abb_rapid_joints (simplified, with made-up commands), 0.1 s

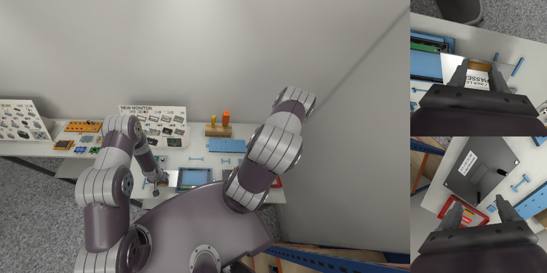R joints 58 20 60 108 0 -7 7, 175 -373 134, 0 0 -100, 91 42 0, 76. L joints -20 58 20 112 4 -10 -9, 328 92 72, 0 1 -100, 43 90 1, 47. Torso joints 884. Base. Camera 6 -31 927, 50 -23 -84, -41 -91 0
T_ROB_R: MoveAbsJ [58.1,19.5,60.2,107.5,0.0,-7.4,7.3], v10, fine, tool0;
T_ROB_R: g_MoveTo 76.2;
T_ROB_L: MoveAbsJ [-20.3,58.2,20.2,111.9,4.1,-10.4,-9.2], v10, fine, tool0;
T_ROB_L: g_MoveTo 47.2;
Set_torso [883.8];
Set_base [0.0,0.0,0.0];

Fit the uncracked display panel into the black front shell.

T_ROB_R: MoveAbsJ [56.6,19.1,61.6,108.7,0.1,-9.4,-0.4], v80, fine, tool0;
T_ROB_L: MoveAbsJ [-30.3,57.8,20.4,110.8,0.7,-9.1,4.0], v400, fine, tool0;
T_ROB_L: g_MoveTo 37.4;
Set_base [0.2,0.0,0.0];
